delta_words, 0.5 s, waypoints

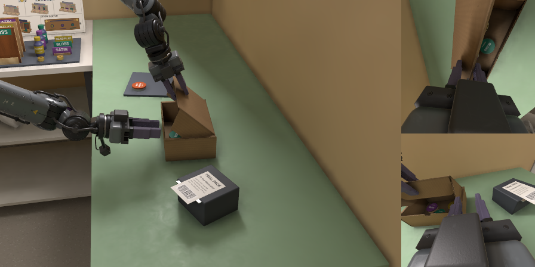R -119 641 1033, 97 16 17, 17 -3 -98, 34. L -61 624 1218, 38 92 6, -91 39 -13, 30. Camera 1637, 0 54 84, 100 -1 0

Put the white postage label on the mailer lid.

R right 7 up 6 near 59 tipnear 13 ccw 9 tipright 8 open 1 L left 21 down 37 near 3 tipaway 2 tipright 19 close 2
